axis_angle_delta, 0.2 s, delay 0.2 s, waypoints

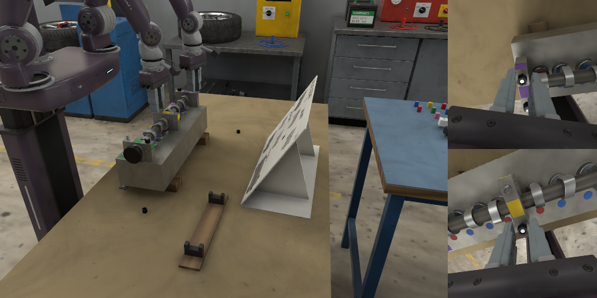R 351 -7 195, 0 0 -100, -15 -99 0, 22. L 410 192 197, 0 0 -100, -35 -94 0, 22. Base. Camera 807 -970 627, -21 85 -49, 97 24 0

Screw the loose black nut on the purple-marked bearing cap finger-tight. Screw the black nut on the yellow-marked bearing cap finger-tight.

right position: 0.0 -0.1 -0.1; rotation: -0.05 0.24 -0.97 0.1; gripper: 0.0
left position: 0.0 0.0 -0.1; rotation: 0.10 0.09 -0.99 0.1; gripper: 0.0
base: -0.1 0.1 0.0
